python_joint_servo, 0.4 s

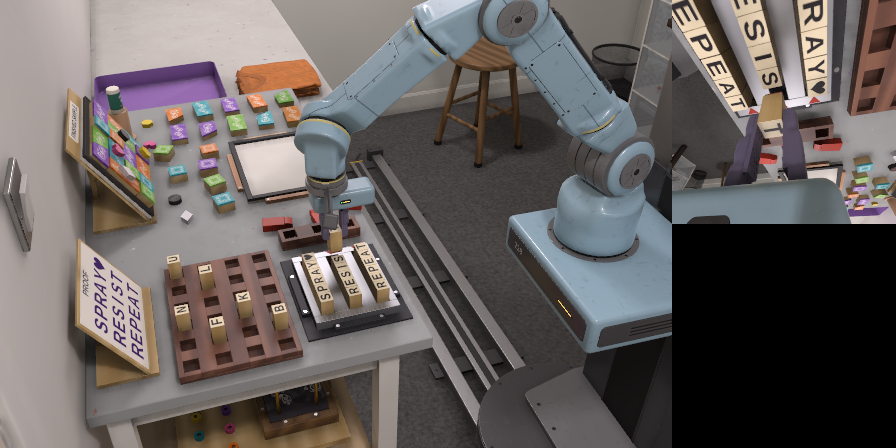R joints -11 34 -20 102 1 54 58, 570 -21 78, 0 0 -100, 100 3 0, 20. Torso joints 505. Base. Camera 779 939 794, -18 -79 -58, -97 25 -3
arm.servo_j([-0.200, 0.599, -0.343, 1.776, 0.015, 0.946, 1.016])
arm.gripper.move(0.020)
torso.move(0.505)
base.move(0.000, 0.000, 0.000)

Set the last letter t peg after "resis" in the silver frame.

arm.servo_j([-0.195, 0.644, -0.330, 1.808, 0.066, 0.845, 1.030])
arm.gripper.move(0.000)
